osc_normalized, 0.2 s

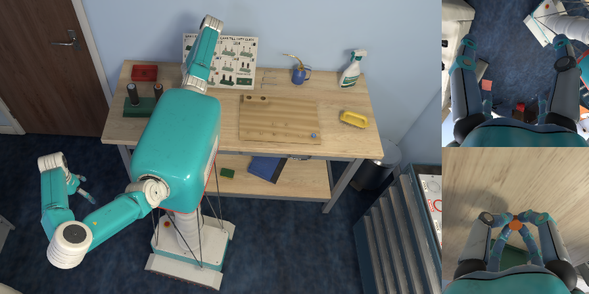R 151 -554 36, 0 0 -100, -1 100 0, 15, tips 0 -14 122, 14 0 122, 0 15 122, -15 0 123. L 291 307 392, 0 1 -100, 1 -100 -1, 126, tips 0 73 123, 73 0 123, 0 -73 123, -73 0 123. Base. Camera -327 734 1552, 12 -55 -83, -97 -26 3

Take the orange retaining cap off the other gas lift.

[-0.002, 0.002, -0.101, 0.000, 0.000, 0.000, 0.99, 0.000, 0.000, 0.000, 0.000, 0.000, 0.000, 0.000, 0.000, 0.000, 0.000, 0.000, 0.000, 0.000, 0.000, 0.000, 0.000, 0.000, 0.000, -1.00, 0.000, 0.000, 0.000, 0.000, 0.000, 0.000, 0.000, 0.000, 0.000, 0.000, 0.000, 0.000, 0.000, 0.000, 0.000]
